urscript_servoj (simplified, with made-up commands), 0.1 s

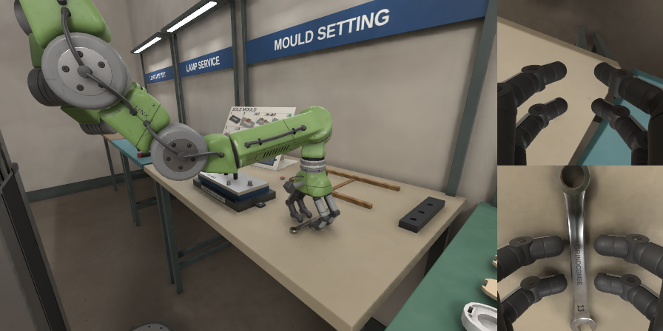R joints 15 8 20 72 137 124 32, 511 -312 -2, 1 0 -100, 1 100 0, 22, tips 18 -19 130, 18 18 130, -18 20 131, -18 -19 130. L joints 53 -11 52 72 118 151 -5, 322 519 100, 0 0 -100, -35 94 0, 23, tips 19 19 146, 18 -20 147, -18 -19 146, -18 19 147. Torso joints 763. Base. Camera 62 -655 325, 57 77 -29, 80 -60 -3
right: servoj([0.2599, 0.1463, 0.3459, 1.2564, 2.3864, 2.1634, 0.5652])
right: rq_move(211)
right: set_thumb([0.018, -0.019, 0.130])
right: set_index([0.018, 0.018, 0.130])
right: set_middle([-0.018, 0.020, 0.131])
right: set_ring([-0.018, -0.019, 0.130])
left: servoj([0.9336, -0.1862, 0.9099, 1.2639, 2.0599, 2.6290, -0.0954])
left: rq_move(209)
left: set_thumb([0.019, 0.019, 0.146])
left: set_index([0.018, -0.020, 0.147])
left: set_middle([-0.018, -0.019, 0.146])
left: set_ring([-0.018, 0.019, 0.147])
set_torso([0.763])
set_base([0.000, 0.000, 0.0000])

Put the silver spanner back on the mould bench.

right: servoj([0.2606, 0.1323, 0.3876, 1.2733, 2.3423, 2.2352, 0.5200])
right: rq_move(213)
right: set_index([0.018, 0.019, 0.130])
right: set_middle([-0.018, 0.020, 0.130])
right: set_ring([-0.018, -0.020, 0.131])
left: set_thumb([0.019, 0.020, 0.147])
set_base([0.000, 0.000, 0.0002])
